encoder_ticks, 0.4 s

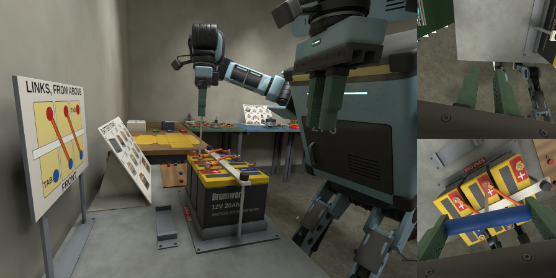R joints 140 38 -98 99 108 -94 85, 504 -183 324, 0 -1 -100, -41 -91 1, 99. L joints 136 40 -88 105 107 -99 47, 471 176 333, -1 0 -100, -34 -94 1, 20. Torso joints 395. Base. Camera 751 364 352, -44 -88 -19, -90 44 5
3641,2480,937,3172,3277,979,3010,99,3590,2504,1043,3246,3268,923,2580,20,395,0,0,2048

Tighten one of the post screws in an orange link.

3601,2485,992,3173,3253,950,2404,89,3590,2504,1044,3246,3268,922,2580,20,395,0,0,2048
